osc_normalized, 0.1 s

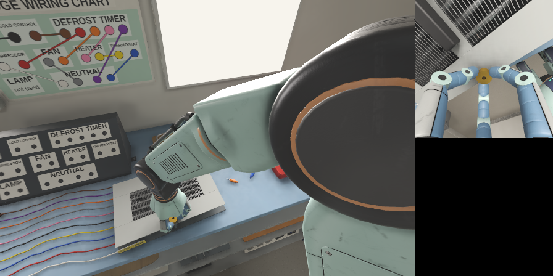R 312 212 72, 1 1 -100, -89 -46 -1, 20, tips 0 -18 147, 15 9 146, -16 9 147. Base. Camera 54 185 633, 69 -22 -69, -30 -95 0

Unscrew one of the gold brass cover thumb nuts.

[0.000, 0.000, 0.000, 0.001, 0.000, -0.277, 0.69, 0.000, -0.020, 0.001, 0.020, 0.006, 0.000, -0.019, 0.008, 0.000, 0.000, 0.000, 0.000]
